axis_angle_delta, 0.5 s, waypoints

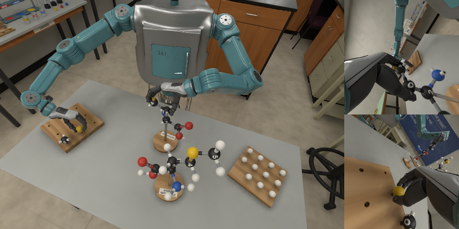R 494 -396 55, 16 22 -96, -12 97 21, 28, tips 15 25 125, 24 68 126, 7 69 126. L 474 0 257, 24 -39 -89, 32 90 -31, 89, tips 14 5 124, 24 -99 126, 6 -99 125. Base. Camera 951 66 779, -64 -3 -77, -10 99 5

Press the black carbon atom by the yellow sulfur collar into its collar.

right gripper: 1.3; thumb: 0.1 0.8 -0.1; index: -0.1 -0.5 -0.1; middle: -0.1 -0.3 -0.1
left position: 0.1 0.0 0.1; rotation: 0.28 0.91 -0.31 6.9; gripper: 7.4; thumb: 0.0 -0.6 0.1; index: -0.1 0.3 0.1; middle: 0.1 0.3 0.0
base: 0.0 0.0 0.0
